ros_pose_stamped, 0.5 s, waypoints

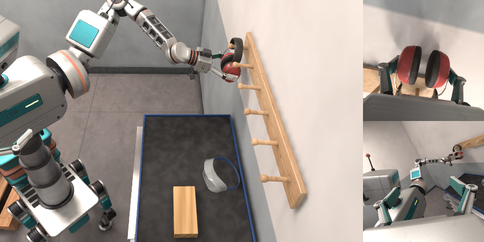R 389 -66 562, -38 92 -8, 89 34 -30, 144. L 537 794 335, 68 68 -28, -70 71 0, 125. Camera 1057 -144 1133, -44 51 -74, 73 68 4
right_pose: {position: {x: 0.3892, y: -0.0660, z: 0.5618}, orientation: {x: -0.495, y: -0.541, z: -0.288, w: 0.616}}
right_gripper: {position: 0.1439}
left_pose: {position: {x: 0.5368, y: 0.7938, z: 0.3355}, orientation: {x: -0.304, y: 0.741, z: 0.230, w: 0.553}}
left_gripper: {position: 0.1253}

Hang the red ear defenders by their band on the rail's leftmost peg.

right_pose: {position: {x: 0.3885, y: -0.0663, z: 0.5619}, orientation: {x: -0.495, y: -0.541, z: -0.288, w: 0.616}}
right_gripper: {position: 0.1440}
left_pose: {position: {x: 0.5446, y: 0.8019, z: 0.3151}, orientation: {x: -0.304, y: 0.738, z: 0.230, w: 0.556}}
left_gripper: {position: 0.1154}
